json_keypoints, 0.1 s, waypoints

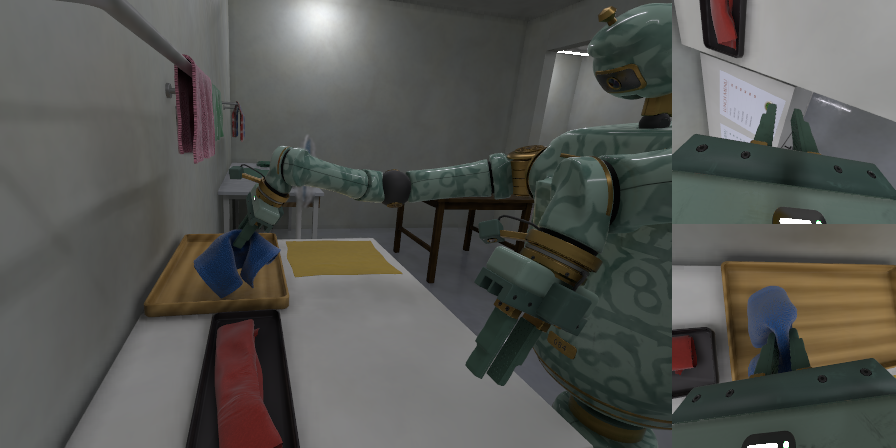R 725 -335 133, 52 -22 -82, 8 -95 31, 15. L 447 171 147, 42 1 -91, -91 -1 -42, 22. Base. Camera 694 453 386, -23 -94 -26, -97 22 6
{"right": {"points": [663.1, -308.4, 232.1, 724.0, -318.6, 127.7, 726.8, -352.2, 138.6]}, "left": {"points": [396.6, 169.8, 255.8, 427.5, 171.0, 137.9, 465.8, 171.4, 155.5]}, "base": [0.0, 0.0, 0.000]}

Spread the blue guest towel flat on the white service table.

{"right": {"points": [616.4, -328.4, 258.1, 670.6, -317.9, 150.2, 678.3, -350.3, 156.2]}, "left": {"points": [397.6, 170.4, 256.3, 427.4, 171.0, 138.2, 465.9, 171.5, 155.4]}, "base": [-0.4, -0.1, 0.000]}
